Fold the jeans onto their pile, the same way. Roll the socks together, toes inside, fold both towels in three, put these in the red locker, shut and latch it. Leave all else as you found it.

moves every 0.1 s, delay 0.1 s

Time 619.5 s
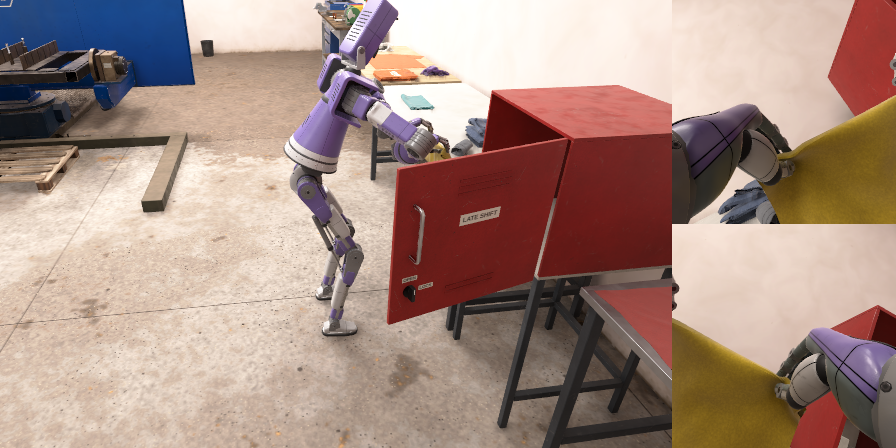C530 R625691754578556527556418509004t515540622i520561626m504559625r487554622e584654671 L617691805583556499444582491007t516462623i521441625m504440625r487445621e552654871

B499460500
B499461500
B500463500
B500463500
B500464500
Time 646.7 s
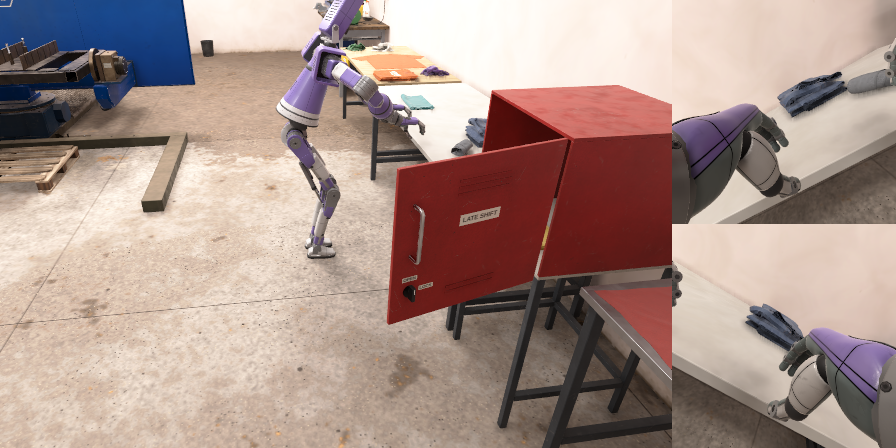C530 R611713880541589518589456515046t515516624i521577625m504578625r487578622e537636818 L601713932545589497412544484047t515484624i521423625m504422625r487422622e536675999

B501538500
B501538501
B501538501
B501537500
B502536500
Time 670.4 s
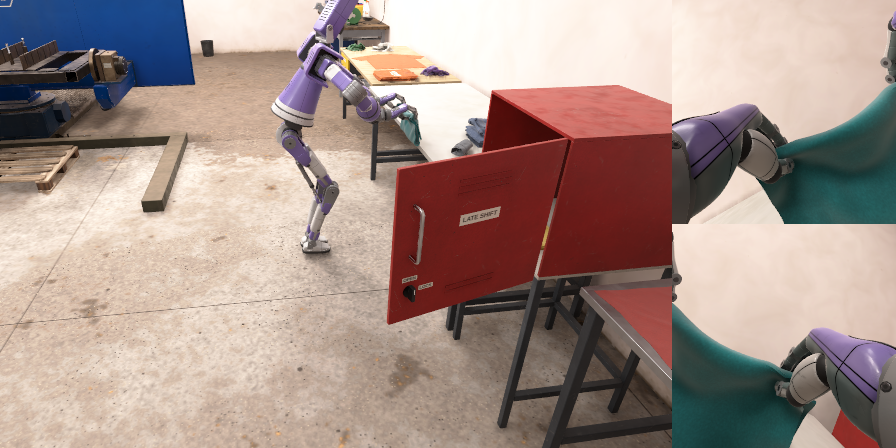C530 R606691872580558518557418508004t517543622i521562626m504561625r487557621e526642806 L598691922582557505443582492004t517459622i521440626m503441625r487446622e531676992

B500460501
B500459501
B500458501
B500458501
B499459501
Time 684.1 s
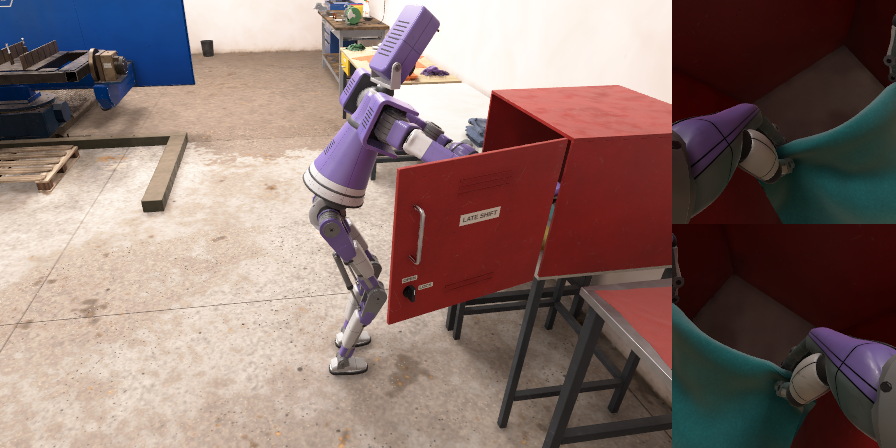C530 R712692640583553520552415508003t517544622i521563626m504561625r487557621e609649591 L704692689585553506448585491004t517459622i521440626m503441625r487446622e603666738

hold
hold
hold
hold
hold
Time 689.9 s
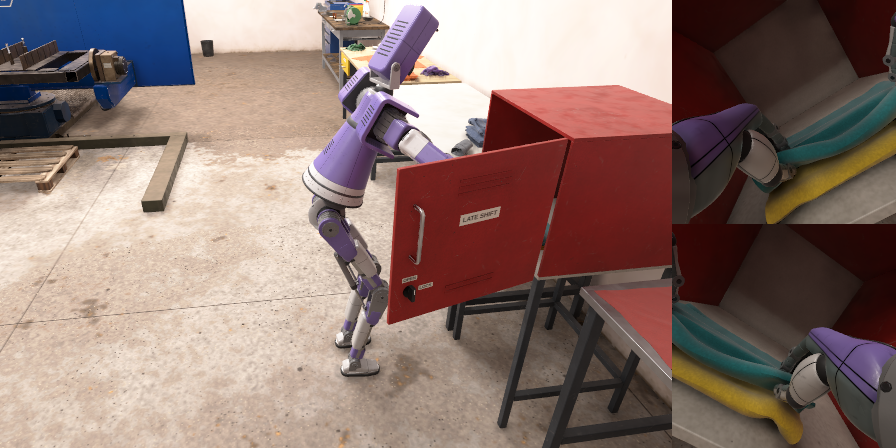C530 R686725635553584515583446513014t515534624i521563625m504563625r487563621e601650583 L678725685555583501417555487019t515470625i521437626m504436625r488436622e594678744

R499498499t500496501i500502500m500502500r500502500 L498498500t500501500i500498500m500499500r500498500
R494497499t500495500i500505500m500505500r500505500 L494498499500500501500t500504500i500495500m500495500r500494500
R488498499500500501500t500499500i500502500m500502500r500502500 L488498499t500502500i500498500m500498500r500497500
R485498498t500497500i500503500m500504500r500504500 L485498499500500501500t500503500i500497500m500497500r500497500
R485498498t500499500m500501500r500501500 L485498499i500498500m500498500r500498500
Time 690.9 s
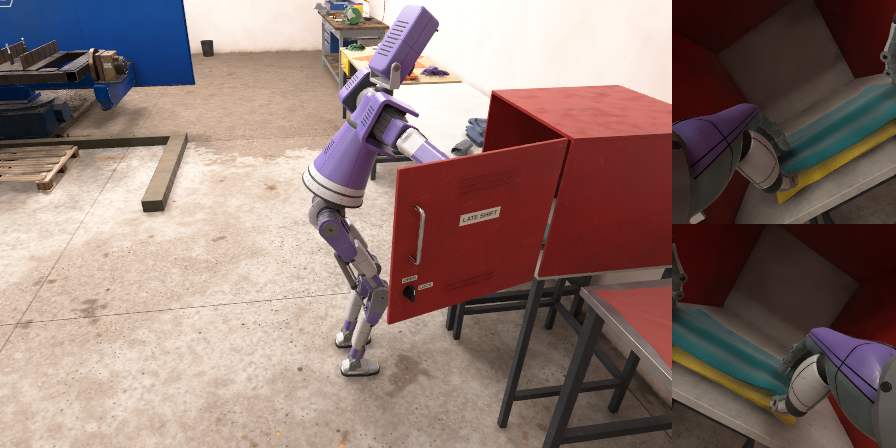C530 R675721634550585515584448514035t515522625i521572625m504572625r487572621e595645577 L667721685552585501416552487035t515478624i521428625m504428625r488427622e591679751

R489483502500500504500i500501500 L489482504499500504500
R489482502500500504500t500497500i500503500m500503500r500503500 L489482504499500503500t500503500i500497500m500497500r500497500
R489482503500500504500i500502500r500501500 L489482504499500503500
R489482503500499503500t500496500i500504500m500503500r500503500 L489483503499500504500t501503500i500497500m500497500r500497500e503493509
R490484502500499503500 L490484503499500504500
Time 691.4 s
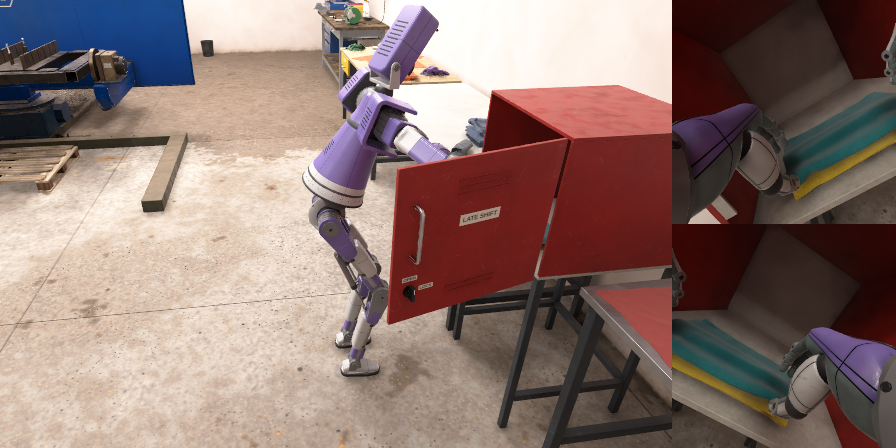C530 R669712636544589515588454514042t515518625i521576626m504576626r487576621e590638572 L661712687547588499412546486043t514482624i521424625m504424625r488424622e592677756

R494490501 L494490502
Lt500501500
L500500500
hold
B499500500
B490502500
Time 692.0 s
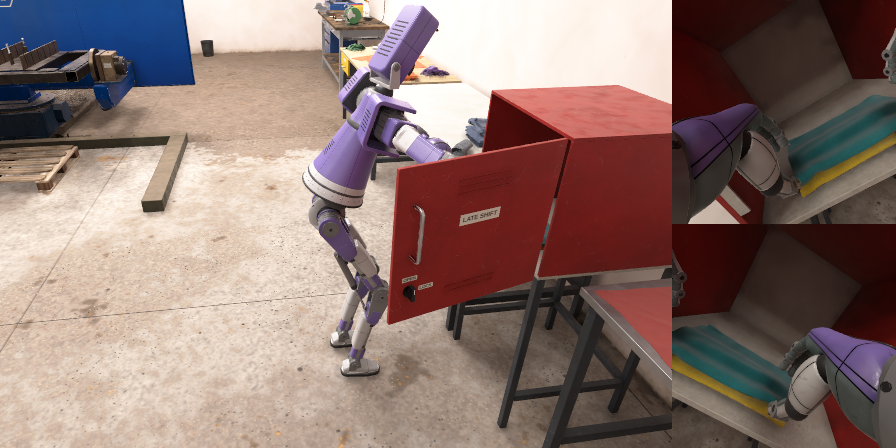C530 R666708636542590515589456515047t514516625i521578626m504577626r487578621e589637571 L658708687544590498411544486047t515484624i521422625m504422625r487422622e592676757

B476506499
B462509498
B456511498
B457510498
R500500500 B469507499
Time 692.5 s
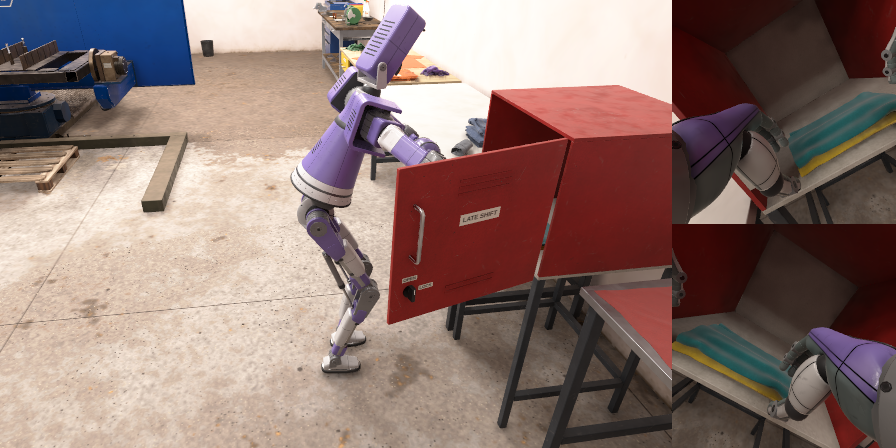C530 R649708637542590515589456514047t514516625i521578626m504577626r487578621e569637572 L641708688545590498411544486047t515484624i521422625m504422625r487422622e573676758

B485504500
hold
B503502500
B503505500
B501509499
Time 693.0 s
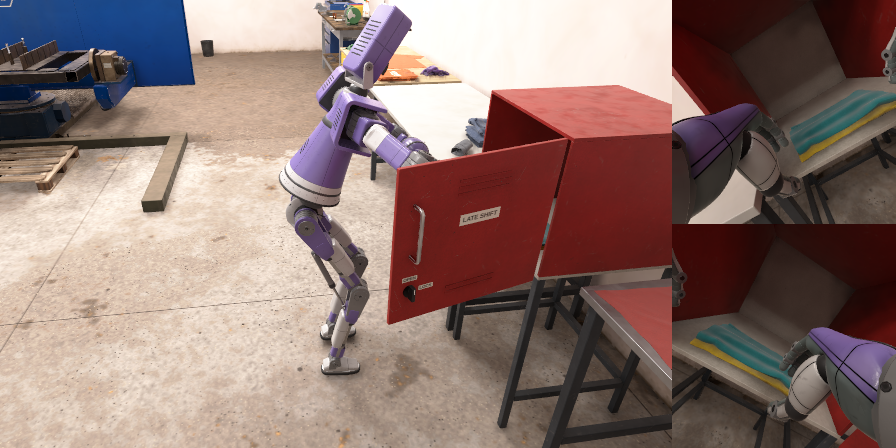C530 R644708637542590515589456514047t514516625i521578626m504577626r487578621e566637574 L636709689544590498411544486047t515484624i521422625m504422625r487422622e570676760

B500511500
B500513500
B500515500
B500517500
B500520500
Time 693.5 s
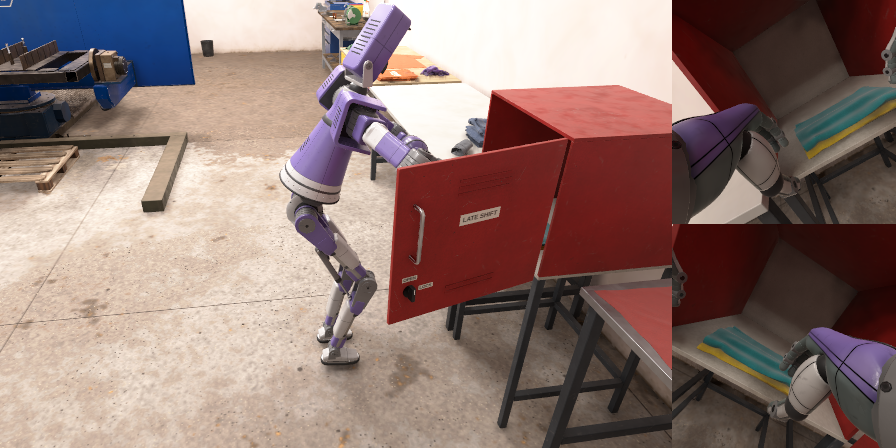C530 R643708644542590515589456514047t514516625i521578626m504577626r487578621e565637581 L635708695544590498411544486047t515484624i521422625m504422625r487422622e569676767

B500522500
B501524500
B501526500
B501528500
B501530500
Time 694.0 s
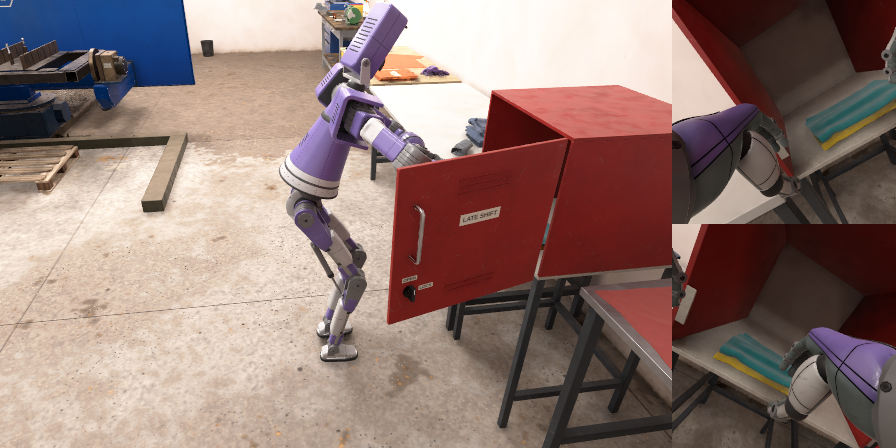C530 R641708656542590515589456514047t514516625i521578626m504577626r487578621e563637594 L633708708544590498411544486047t515484624i521422625m504422625r487422622e567676780

B501531500
B501533500
B501534500
B501536500
B501537500
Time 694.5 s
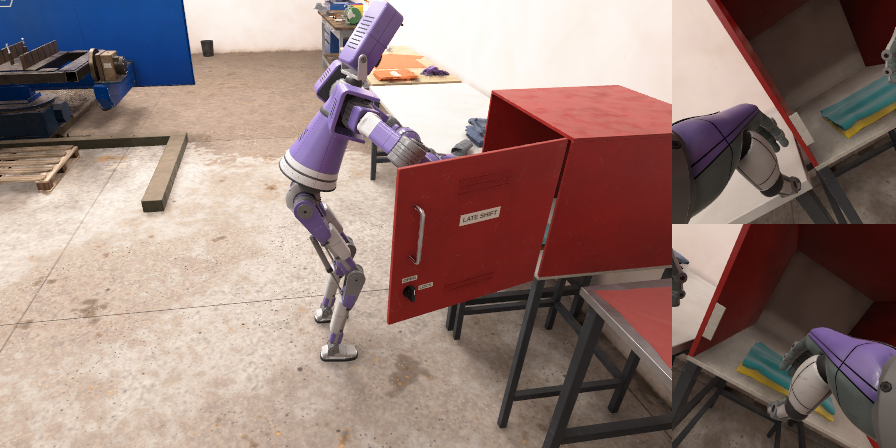C530 R639708674542590515589456514047t514516625i521578626m504577626r487578621e561637611 L631708725544590498411544486047t515484624i521422625m504422625r487422622e565676797

B502538499
B502538499
B501540500
B501540500
B501541500
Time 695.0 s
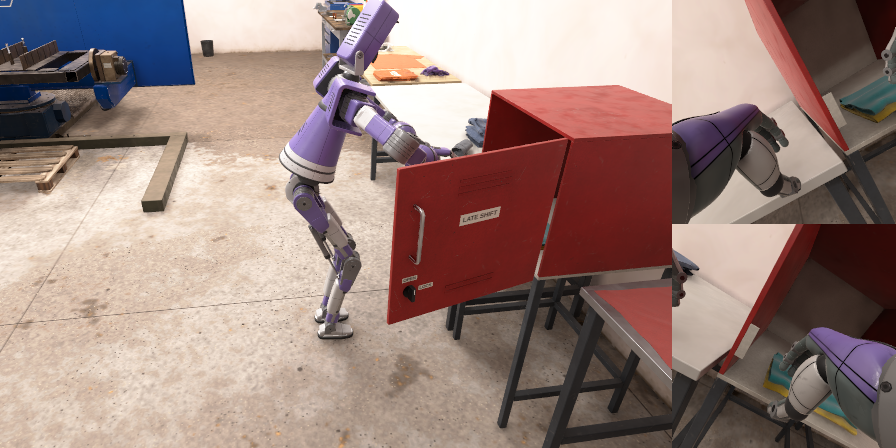C530 R636708694542590515589456514047t514516625i521578626m504577626r487578621e558637632 L629708745544590498411544487047t515484624i521422625m504422625r487422622e563676818

B502541500
B502541500
B501541500
B501541500
B501541500
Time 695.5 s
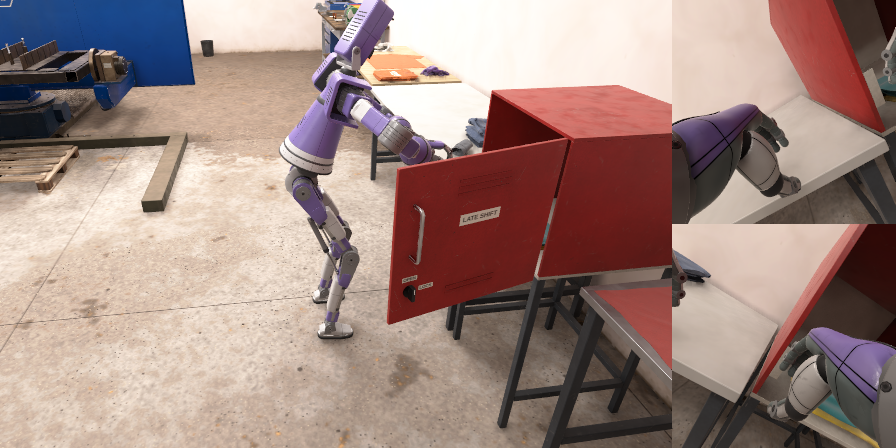C530 R634708716542590515589456514047t514516625i521578626m504577626r487578621e555637654 L626708767544590498411544486047t515484624i521422625m504422625r487422622e560676840

B502540500
B502541500
B501540500
B501538500
B501538500
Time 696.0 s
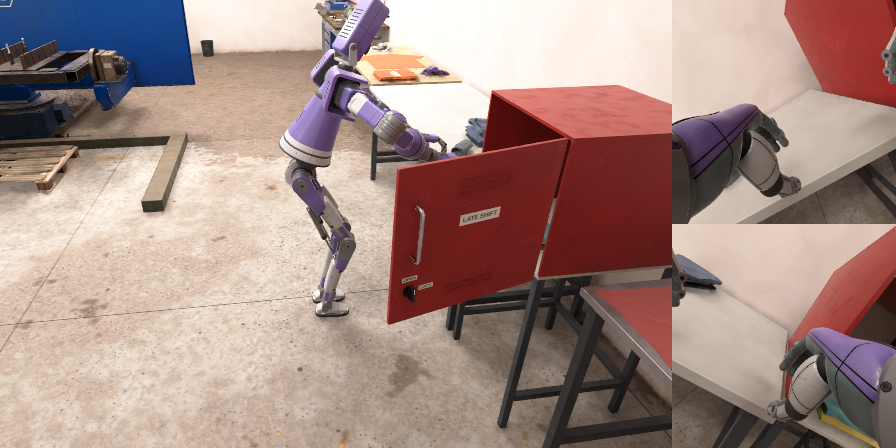C530 R631708737542590515589456514047t514516625i521578626m504577626r487578621e553637675 L624708789544590498411544486047t515484624i521422625m504422625r487422622e557676861

B501536500
B501535500
B501534500
B501532500
B501531500
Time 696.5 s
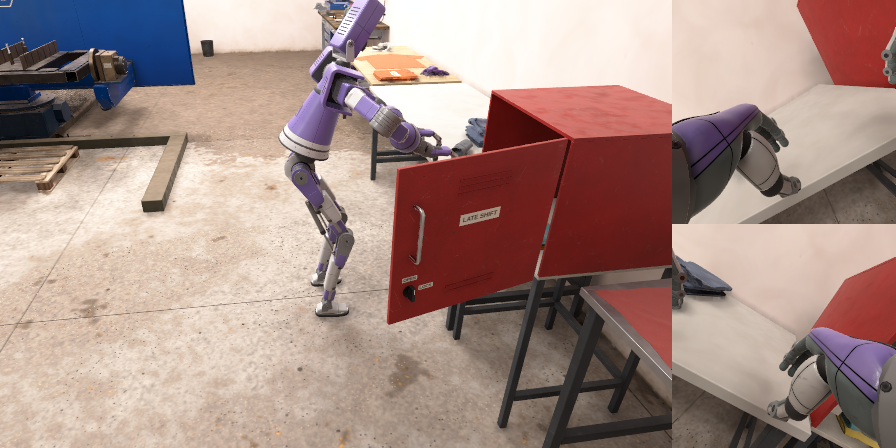C530 R629708756542590515589456514047t514516625i521578626m504577626r487578621e551637693 L621708807544590498411544487047t515484624i521422625m504422625r487422622e555676879

B501529500
B501527500
B501524500
B501523499
B501521499
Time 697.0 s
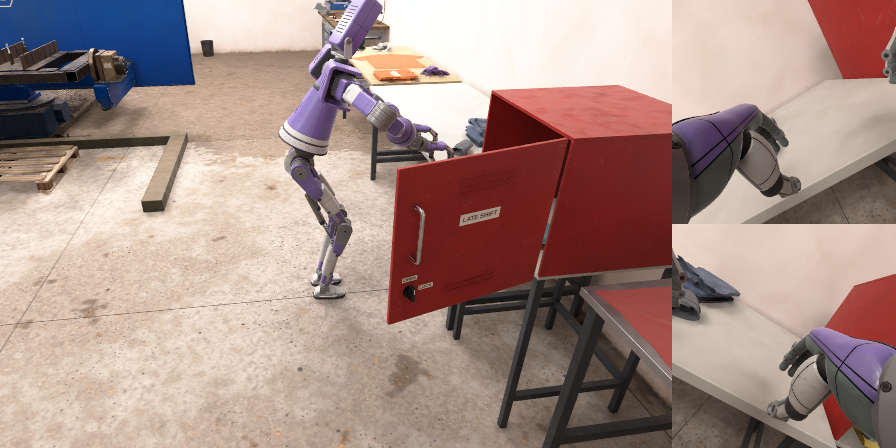C530 R627708770542590515589456514047t514516625i521578626m504577626r487578621e549637707 L619708822544590498411544487047t515484624i521422625m504422625r487422622e554676893

B501519500
B501517501
B500515500
B500512500
B500510500
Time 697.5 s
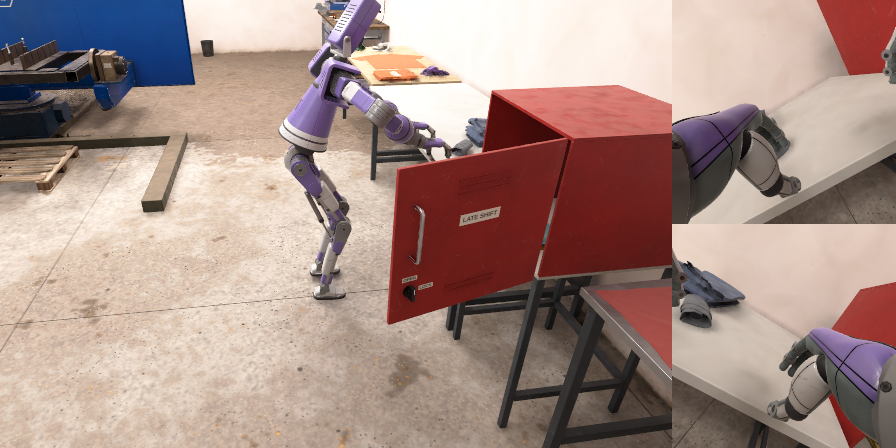C530 R626708780542590515589456514047t514516625i521578626m504577626r487578621e548637716 L618708831544590498411544487047t515484624i521422625m504422625r487422622e553676902

B500507500
B500505500
hold
B502503500
B504506500
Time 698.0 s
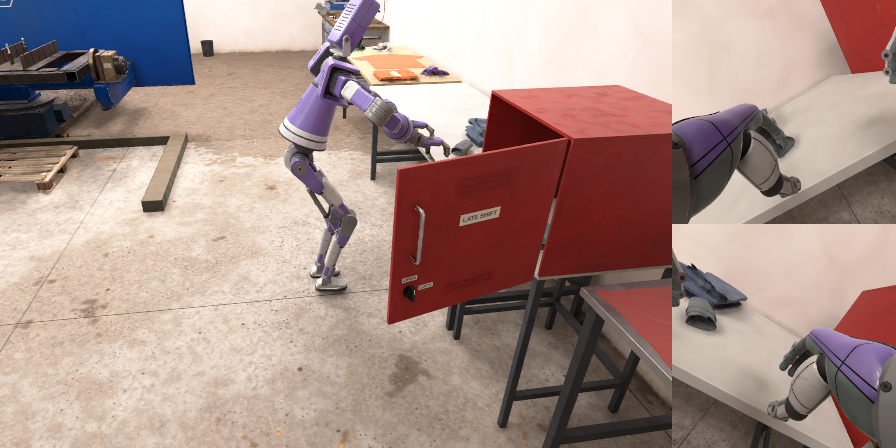C530 R626708782542590515589456514047t514516625i521578626m504577626r487578621e548637718 L618708834544590498411544487047t515484624i521422625m504422625r487422622e552676904

B508512500
B511518500
B515523500
B518527501
B520531501
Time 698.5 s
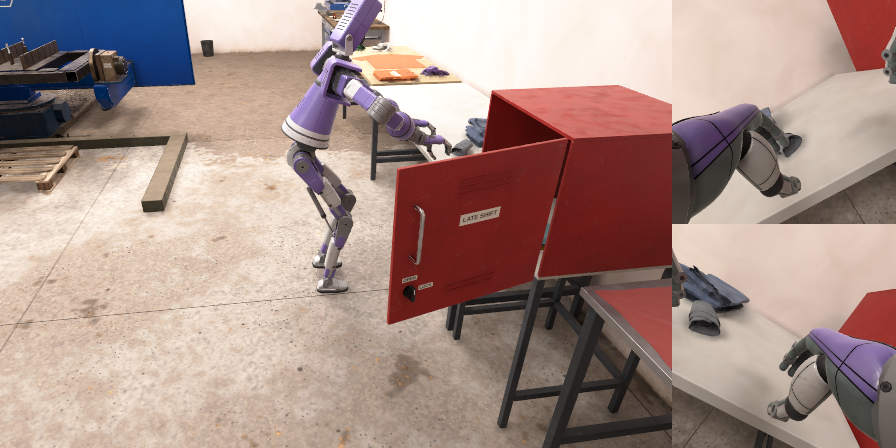C530 R630708792542590515589456514047t514516625i521578626m504577626r487578621e553637729 L622708843544590498411544487047t515484624i521422625m504422625r488422622e557676915

B522534501
B523536500
B523536500
B523536501
B522535501
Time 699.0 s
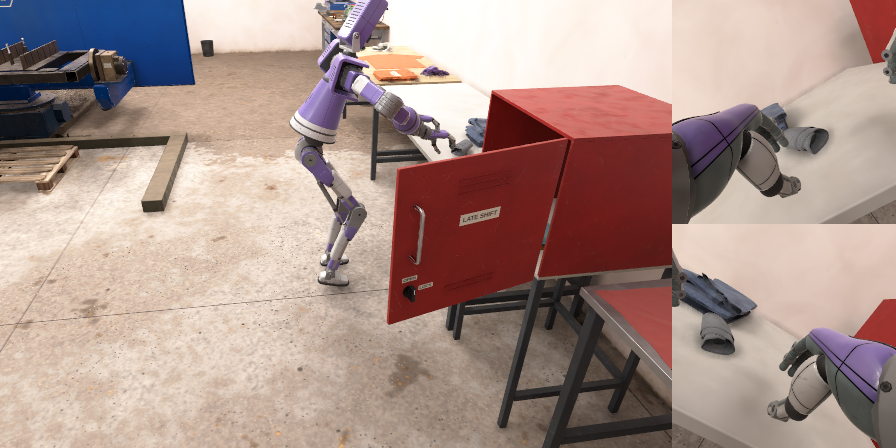C530 R639708812542590515589456514047t514516625i521578626m504577626r487578621e562637750 L631708864544590498411544486047t515484624i521422625m504422625r488422622e566676936

B521532501
B518528500
B516524500
B513520500
B509514501
